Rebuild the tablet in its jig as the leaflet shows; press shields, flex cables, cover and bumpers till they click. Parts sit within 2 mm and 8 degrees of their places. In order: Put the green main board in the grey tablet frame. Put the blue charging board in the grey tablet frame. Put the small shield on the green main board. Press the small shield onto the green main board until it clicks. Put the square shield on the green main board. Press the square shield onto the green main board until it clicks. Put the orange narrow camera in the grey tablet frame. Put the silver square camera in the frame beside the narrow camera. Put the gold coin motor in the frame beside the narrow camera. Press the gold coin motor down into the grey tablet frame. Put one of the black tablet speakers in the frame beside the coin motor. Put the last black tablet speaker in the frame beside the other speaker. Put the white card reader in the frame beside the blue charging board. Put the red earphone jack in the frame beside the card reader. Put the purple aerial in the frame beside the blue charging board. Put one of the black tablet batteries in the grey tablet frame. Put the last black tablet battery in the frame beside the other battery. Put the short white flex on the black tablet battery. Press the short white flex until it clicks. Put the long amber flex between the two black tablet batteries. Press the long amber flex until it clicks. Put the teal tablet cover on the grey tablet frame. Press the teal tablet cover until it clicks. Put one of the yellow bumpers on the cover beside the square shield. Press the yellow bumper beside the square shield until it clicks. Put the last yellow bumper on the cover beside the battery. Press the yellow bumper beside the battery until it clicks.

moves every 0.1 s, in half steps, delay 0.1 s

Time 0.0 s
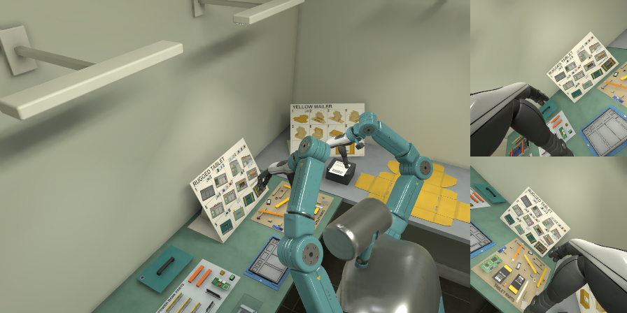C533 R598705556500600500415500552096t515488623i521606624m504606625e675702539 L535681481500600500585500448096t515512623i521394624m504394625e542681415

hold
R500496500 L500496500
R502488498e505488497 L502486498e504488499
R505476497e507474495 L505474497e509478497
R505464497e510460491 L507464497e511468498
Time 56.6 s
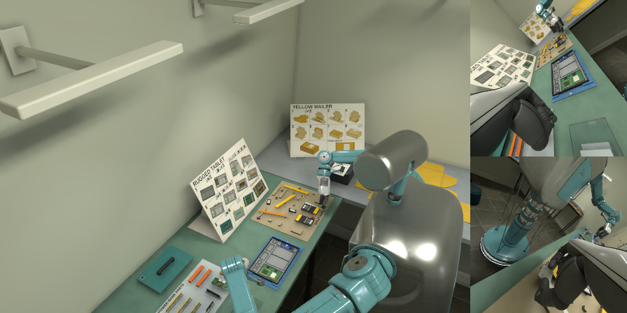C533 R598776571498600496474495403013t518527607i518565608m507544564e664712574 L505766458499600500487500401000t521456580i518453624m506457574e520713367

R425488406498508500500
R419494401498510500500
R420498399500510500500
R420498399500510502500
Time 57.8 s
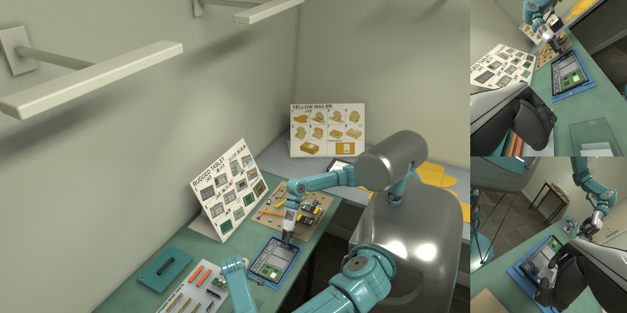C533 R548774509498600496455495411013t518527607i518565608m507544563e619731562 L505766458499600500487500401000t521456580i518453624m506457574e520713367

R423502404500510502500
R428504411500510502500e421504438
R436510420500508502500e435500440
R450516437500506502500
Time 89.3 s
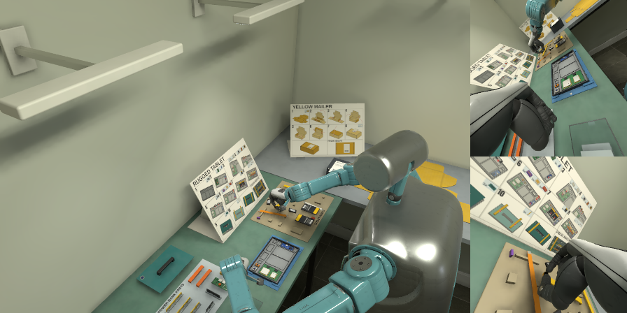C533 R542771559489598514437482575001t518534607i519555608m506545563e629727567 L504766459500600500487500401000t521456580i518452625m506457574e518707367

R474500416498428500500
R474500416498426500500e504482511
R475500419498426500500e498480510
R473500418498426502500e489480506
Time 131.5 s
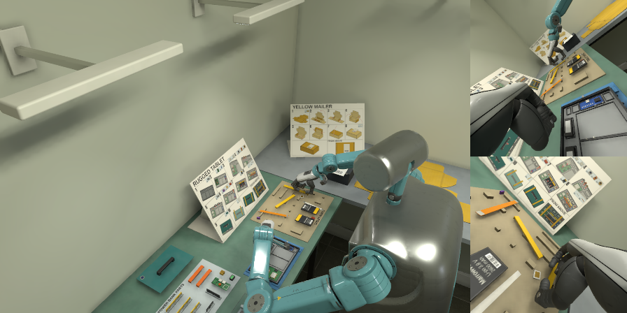C533 R580778598499600500410499545015t517526606i517569607m506543574e671710573 L532769513503597525487525404000t521456580i517452625m506457574e519731407

hold
L498510500512500498500
L498522500527500494500
L497526495544500493500
L501520494556502493500
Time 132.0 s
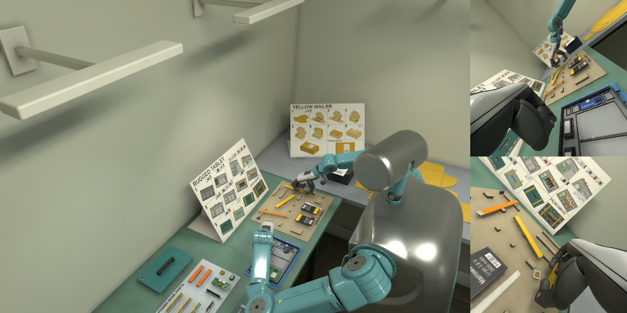C533 R580778598499600500410499545015t517526606i517569607m506543574e671710573 L532772514505593537488538408000t521456580i517452625m506457574e522735401

L501518494548500494500e478466476
L494520497531496495500e453426512
L492516497519498497500e459432528
L494512497e481466519
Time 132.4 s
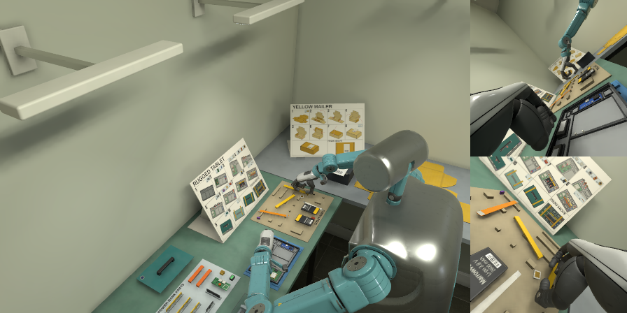C533 R580778598499600500411499545015t517526606i517569607m506543574e671710573 L531776514508578563490563423000t521456580i517452625m506457574e516726400

L500510498e494492509
L500508500e499500506
L502506500e502502502
L504504501e502502500
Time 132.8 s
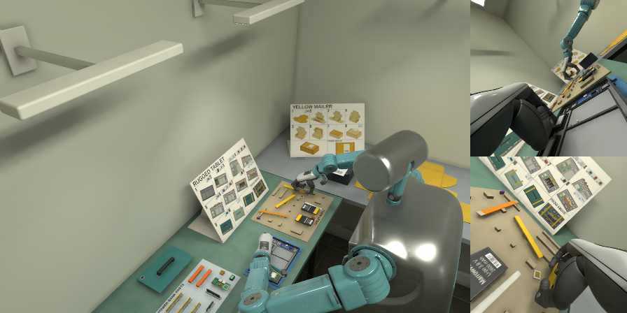C533 R580778598499600500410499545015t517526606i517569607m506543574e671710573 L531777513508576564491565424000t521456580i517452625m506457574e515725401

L504504499e502502498
L504502499e500504498
L502502498e501504496
L502502498e503504496
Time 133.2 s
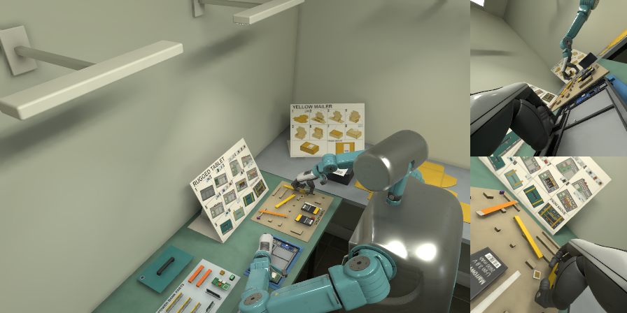C533 R580778598499600500410500545015t517526606i517569607m506543574e671710573 L532778513509576564491565424000t521456580i517452625m506457574e516725401

L503502496e503502496
L505502497e502502498
L502498498498500500500i500501500e501502496
L500486500496500501500e499500492
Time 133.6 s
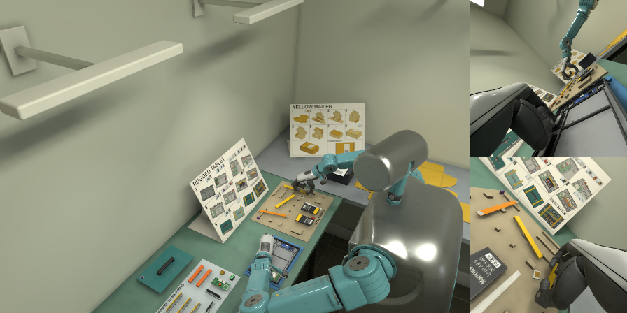C533 R580778598499600500410499545015t517526606i517569607m506543574e671710573 L532778513509576564491565424000t521456580i517451625m506457574e516726400

L507478505494502501500e484470510
L505480505486502502500e465420539
L497488504477500502500e464398555
L493490503475498504500e475402555
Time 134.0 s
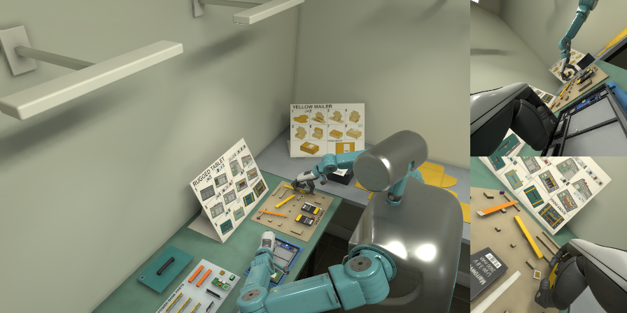C533 R580778598499600500410499545015t517526606i517569607m506543574e671710573 L533775513508581558489559420000t521456580i517453624m506457574e511713406

L499488504471498503500e485400562
L501486508461500504500e499368591
L496480510457500505500e517352602
L490476509467498505500e524388575
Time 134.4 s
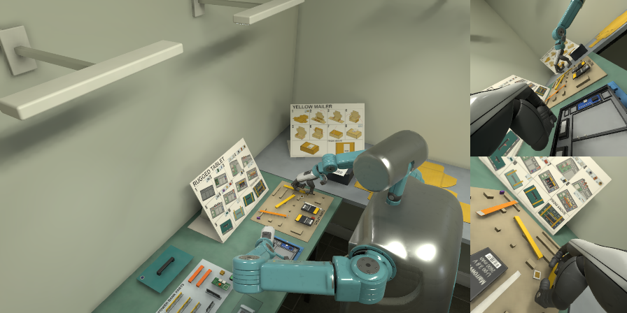C533 R580778597499600500410499545015t517526606i517569607m506543574e671710573 L533773514506593537488538408000t521456580i517453624m506457574e510688423

L491476505481498503500
L496486501
hold
hold
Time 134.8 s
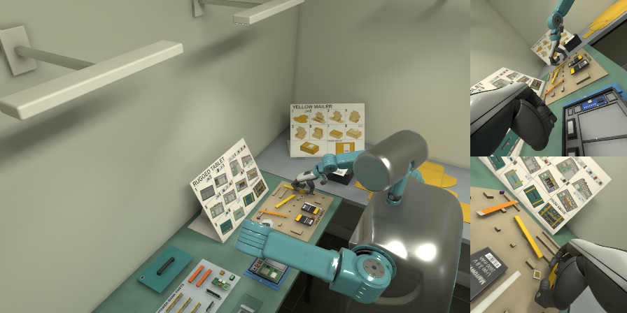C533 R580778597499600500410499545015t517526606i517569607m506543574e671710573 L531769514503597526488526404000t521456580i517453624m506457574e513680428

hold
R495510491500500498500
R492522485
R494528487
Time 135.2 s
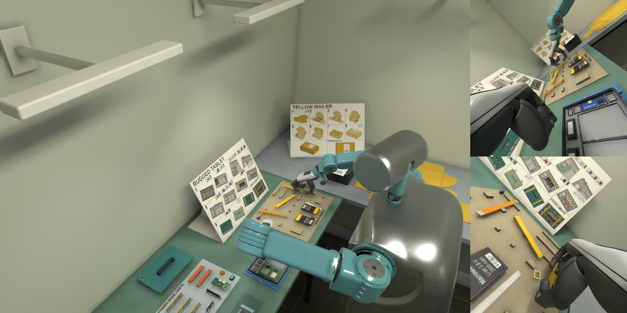C533 R580779596500600500411500545015t517526606i517569607m506543574e670711573 L531769514503596526488526404000t521456580i517453624m506457574e513680428

R499524496
R500514500
hold
hold
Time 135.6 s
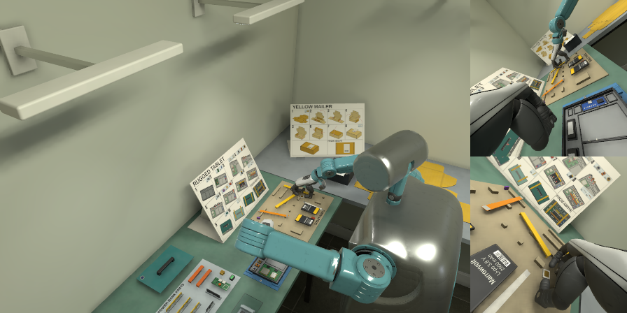C533 R579783595500600500410500545015t517526606i517569607m506543574e669713573 L531769514503596526488526404000t521456580i517453624m506457574e513680428

Rt500502500i500498500
Rt501505500i501495500
hold
Ri501495500
Ri500495500
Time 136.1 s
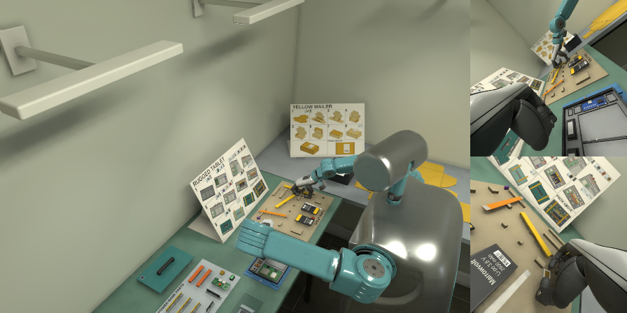C533 R579783595500600500410500545008t518530606i518564607m506543574e669713573 L531769514503596526488526404000t521456580i517453624m506457574e513680428

Rt500501500
Rt500502500i500495500
Rt500503500
Rt500503500i500497500
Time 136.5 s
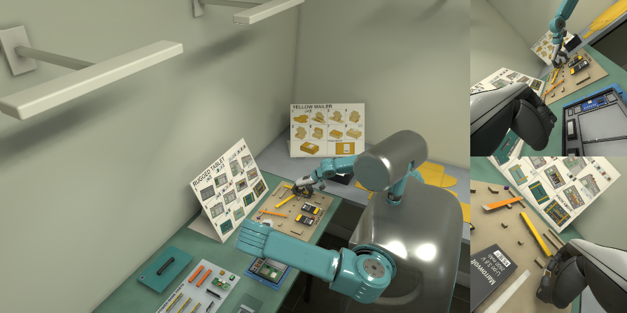C533 R579783595500600500410500545004t518532606i518560608m506543574e669713573 L531769514503596526488526404000t521456580i517453624m506457574e513680428

Rt500500499i500499499
Rt500502498i500497498m500500498
Rt500504497i501495497m500500497
Rm500500497
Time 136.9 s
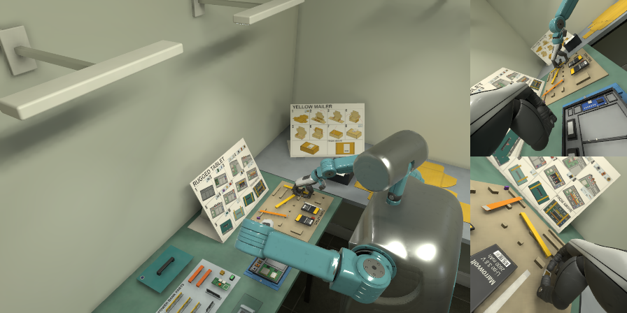C533 R579783595500600500410500545004t518532606i518559608m506543573e669713573 L531769514503596526488526404000t521456580i517453624m506457574e513680428

Rt500505497i501494497m500500497
Rm500500497
Rm500500497
Rm500500497
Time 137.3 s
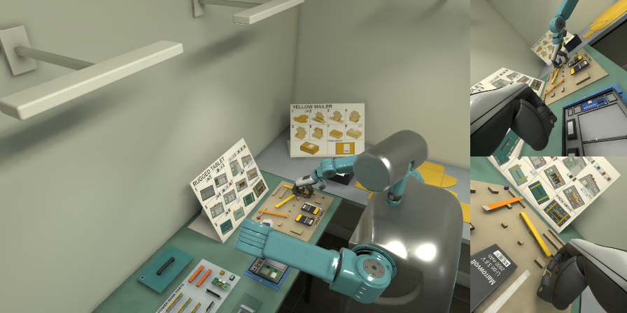C533 R579783595500600500410500545003t518533606i518559608m506543569e669713573 L531769514503596526488526404000t521456580i517453624m506457574e513680428

hold
R500492500m500500497 L497494493
R498474498 L491484482
R489462480m500500497 L481480458496500501500
R476462449 L465488429490500500500
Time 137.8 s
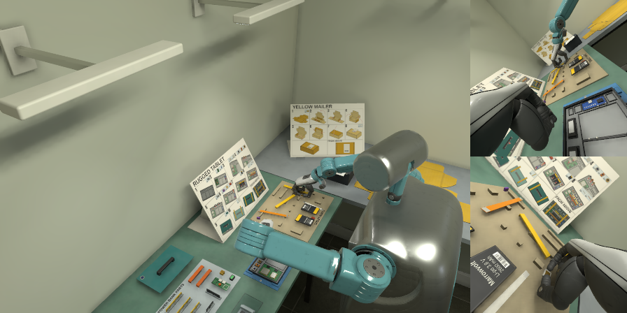C533 R579780595500600500411500545003t518533606i518559608m507543566e669711573 L530767511503597526488526404000t521456580i517453624m506457574e512677424

R463472419500502500500 L454496403486500502500
R452482399500504500500t500505498m500501498 L444500387484502501500
R448490386500506500500 L441500381481502503500
R447496382e435554491 L441500379479500503500
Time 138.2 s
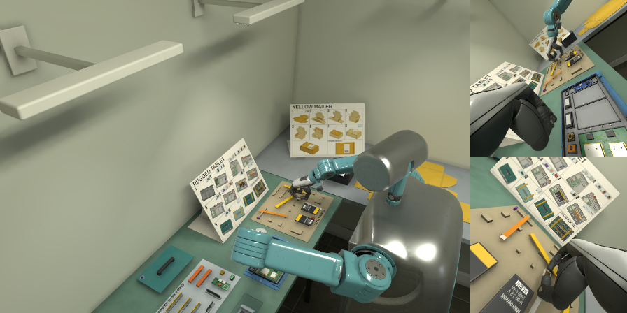C533 R570775577500600500411500546004t518533606i518559608m507544563e663718573 L520766490502599516487516402000t521456580i517453624m506457574e510673405

R445500381500504500500e423558485 L444498385479500503500e505496399
R445500381500504500500e413562477 L449500394482500501500e508512402
R445500379500504500500e406562468 L454502411486500502500e511520413
R445500381500504500500e400558457 L465500431492500501500e512524429
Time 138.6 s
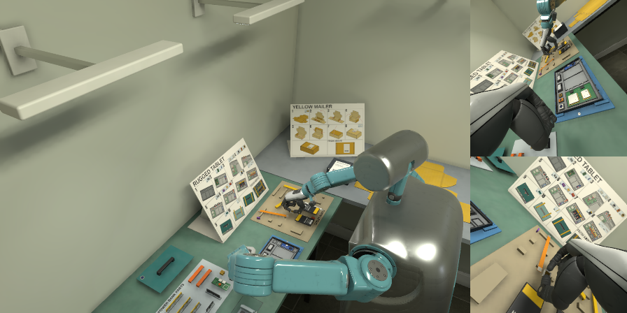C533 R559774552500600500413500549004t518533607i518559608m507544563e646730568 L508766467501600503487503401000t521456580i517453624m506457574e511674385

R446504385500504500500e399554448 L477500456496500501500e510520451
R450506390500504500500e402546441 L491500480e506510479
R455512403500504500500e417536441 L499500496e501504496
R465516421500504500500
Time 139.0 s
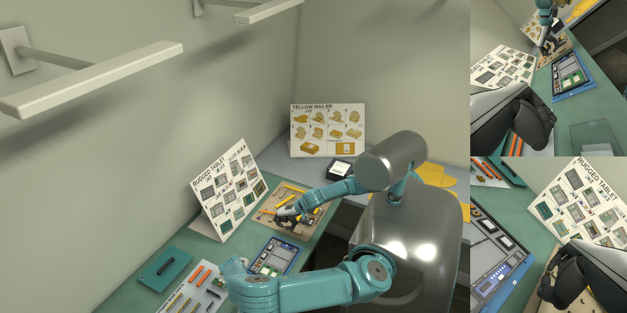C533 R548775528500600500415500552004t518533607i518559608m507544563e626740557 L504766459500600501487501401000t521456580i517453624m506457574e513677378

R476524447
R490528476
R497524495
R500512500
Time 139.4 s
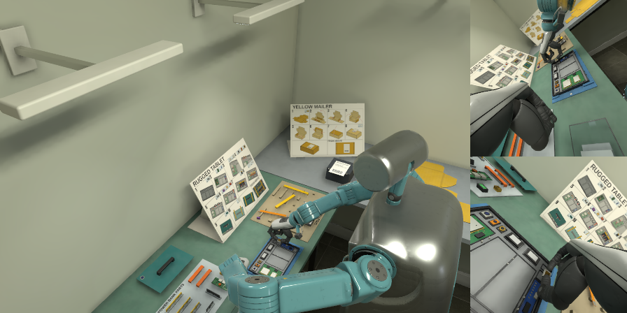C533 R544780519500600501415500553004t518533607i518559608m507544563e621744551 L504766459500600500487500401000t521456580i517453624m506457574e513677378

hold
hold
hold
R500502500502504502500
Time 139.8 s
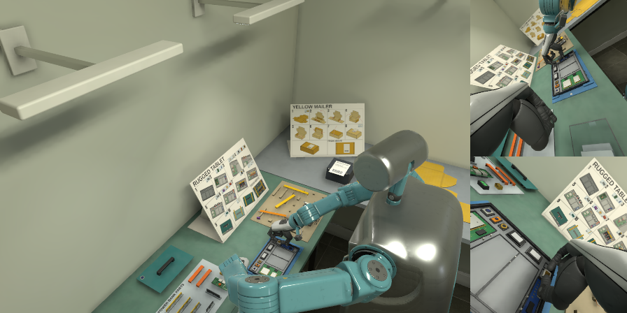C533 R544781519500600500415500553004t518533607i518559608m507544563e622744551 L504766459500600500487500401000t521456580i517453624m506457574e513677378

R498506500502508502500t501504498i501495498m500501500
R498508500502506502500
R500506500502504502500t500502499i500497499
R502504500t500501499i500499499m500499500
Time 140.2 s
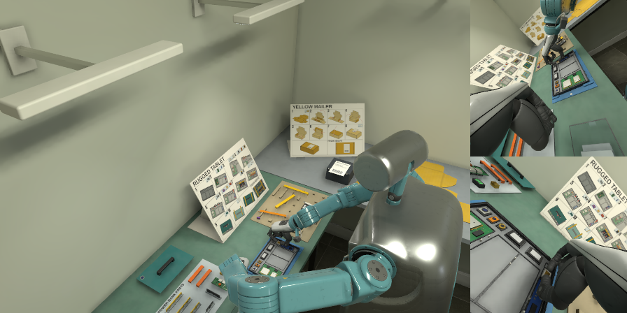C533 R543782519498600502418497557004t518533607i518559608m506545562e622745550 L504766459500600500487500401000t521456580i517453624m506457574e513677378

Rt499500500i500501500m500499500
Rt500498500i500502500
Rt500497500i500503500
Rt500496500i500503500
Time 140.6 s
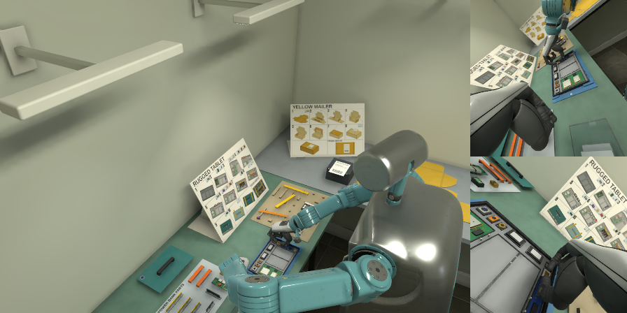C533 R543782519498600502418497557006t518531607i518561608m507544562e622745550 L504766459500600500487500401000t521456580i517453624m506457574e513677378

Rt499496500i499504500
Rt499498500i499504500m500500502
hold
Ri499503500
hold
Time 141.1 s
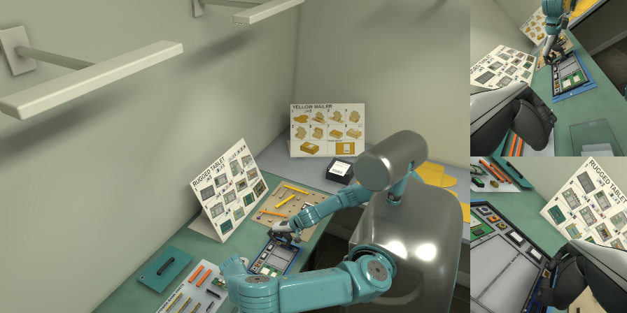C533 R544782519498600502418497557012t517528607i518565607m506544564e622745550 L505766459500600500487500401000t521456580i517453624m506457574e513677378

Rt501500500i500503500
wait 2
Ri499502501
hold
R502492502m500499505
R509474510m500500506
R526464527498500498500m500500506
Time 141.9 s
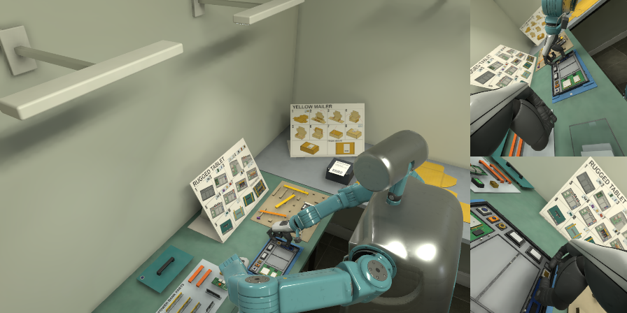C533 R544781520498600502418497557012t518528607i517567608m507544567e622744551 L504766459500600500487500401000t521456580i517453624m506457574e513677378

R552470549i500499500m500500505e551476547 L500500500
R579482572497498495500m500499504e585466563
R593492587495498493500e613456566
R598496592495498493500i500499500e626444560
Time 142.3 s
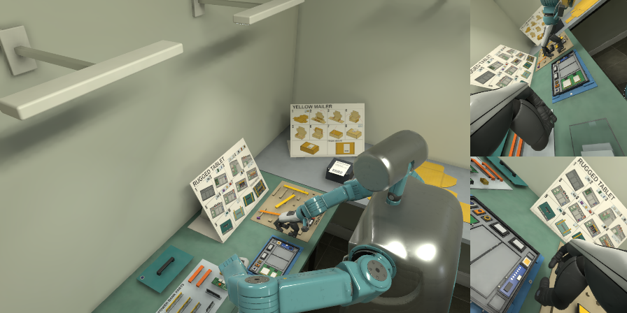C533 R556775531500600500417500556012t518528607i517567608m506543573e638738562 L504766459500600501487500401000t521456580i517453624m506457574e513677378

R600498592497498493500e631428553
R597502587497498493500e623416541
R586504581495498493500
R570508567
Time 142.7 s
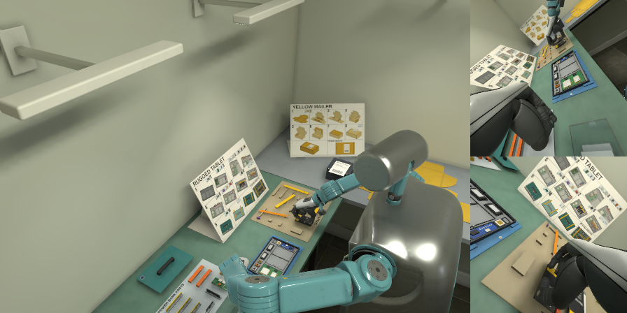C533 R577775550504600498417505555011t518528607i517566608m506543574e664721571 L504766459500600501487501401000t521456580i517453624m506457574e513677378

R554512552497500495500
R535512534
R515506517498500498500
hold
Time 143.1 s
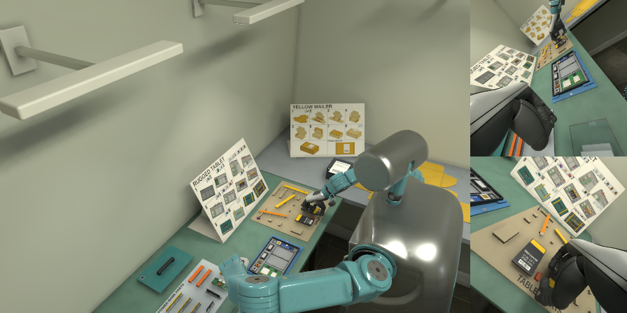C533 R587777559507600495417509554011t518528607i517566608m506543574e673712572 L504766459500600500487500401000t521456580i517453624m506457574e513677378

hold
R493510491
R491520482
R492526485502500500500
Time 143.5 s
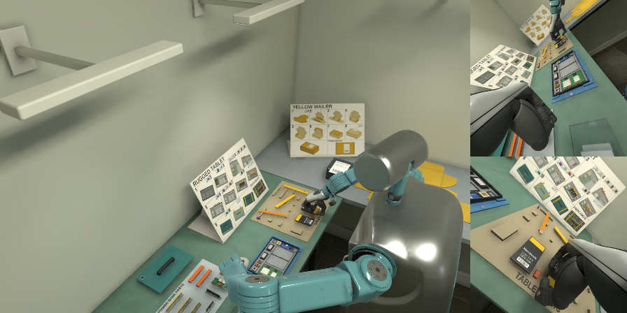C533 R586779558507600495416509554011t518528607i517566608m506543574e671715571 L504766459500600500487500401000t521456580i517453624m506457574e513677378

R497524495
R500516500
hold
hold
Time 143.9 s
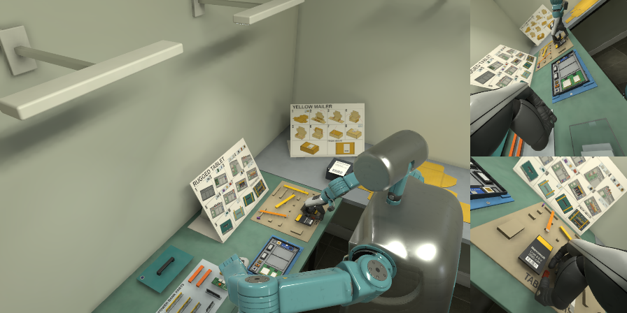C533 R586783557507600496416508554011t518528607i517566608m506543574e671717571 L504766459500600500487500401000t521456580i517453624m506457574e513677378

Rt500502500i501497500
Rt500505500i501495500
Ri501495500
Ri500495500
Ri500495500
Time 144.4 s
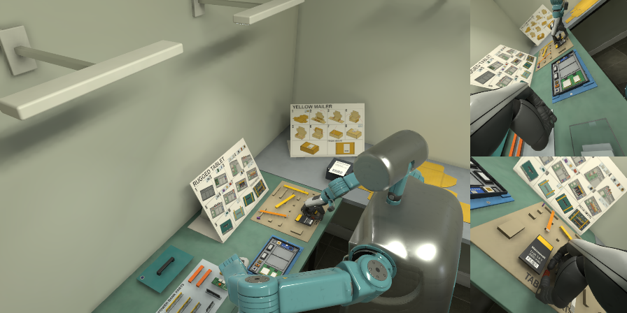C533 R586783557507600496416508554005t518532607i518561608m506543574e671717571 L504766459500600500487500401000t521456580i517453624m506457574e513677378

Rt499502500
Rt500498499i500499499
Rt500501498i500498498m500501499
Rt501503497i501496497m500500497
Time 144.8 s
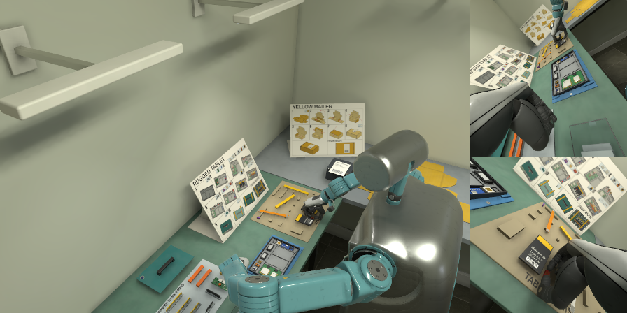C533 R586783557507600496416508554004t517532607i518559608m507543574e671717571 L504766459500600500487500401000t521456580i517453624m506457574e513677378

Rt501505498i501496498
Rt500505498i501494498m500500497
Rm500500497
Rm500500497
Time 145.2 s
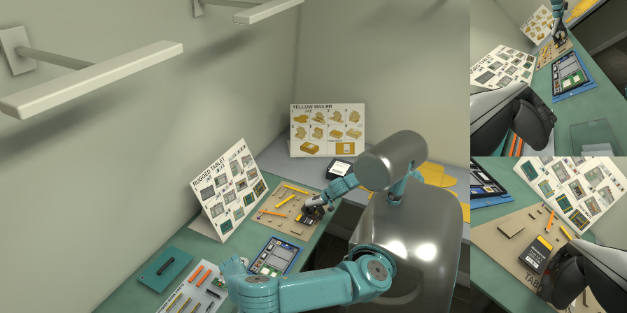C533 R586783557507600496416508554004t518532607i518559608m507543570e671717571 L504766459500600500487500401000t521456580i517453624m506457574e513677378

Rt500505497i501494497m500500497
hold
Rm500500497
R500492498
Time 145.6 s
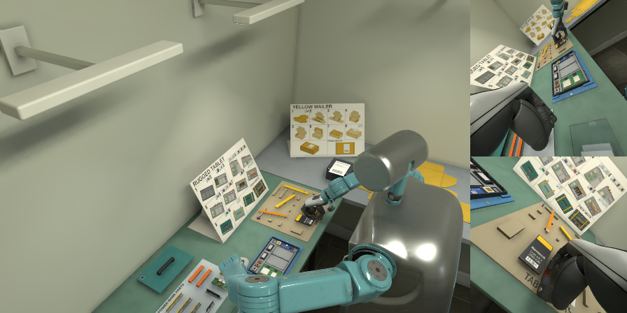C533 R586783557507600496416508554004t518532607i518559608m507543567e671717571 L504766459500600500487500401000t521456580i517453624m506457574e513677378

R496474497m500500497
R486464489500490500500
R469466477500472500500
R451476463500456500500m500501499
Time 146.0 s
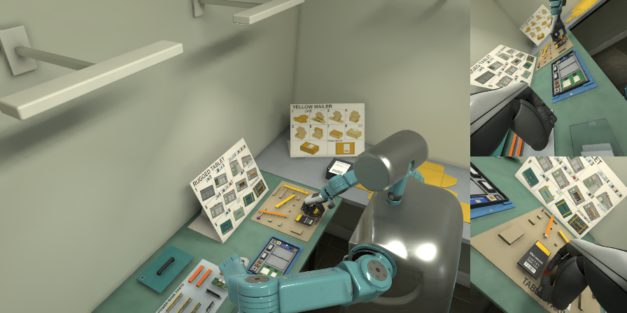C533 R583777554508600497412508547003t518532607i518559608m507543564e669717572 L504766459500600500487500401000t521456580i517453624m506457574e513677378

R439484453498444500500
R430490448498436500500
R426492445500432500500
R425496443500428500500
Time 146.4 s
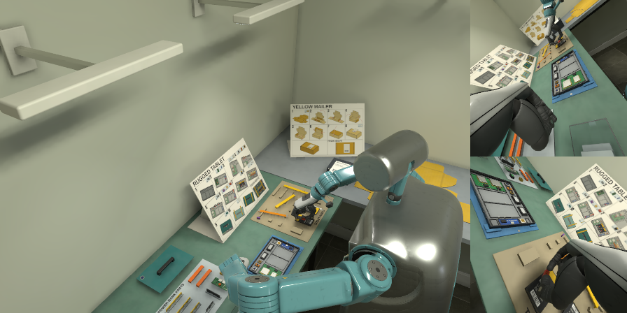C533 R569774544509600500401509505004t518532607i518559608m507544563e656722572 L504766459500600500487500401000t521456580i517453624m506457574e513677378

R425498441500426500500
R426500443500426500500e404510492
R426502443500428502500
R430504448500430502500
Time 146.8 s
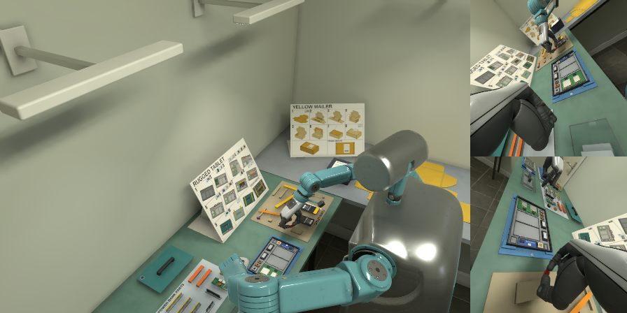C533 R553774532508600504412509453004t518532607i518559608m507544563e636725570 L504766459500600500487500401000t521456580i517453624m506457574e513677378

R435506451500434500500
R445508456500440500500
R455512464500448500500
R468518474500462502500
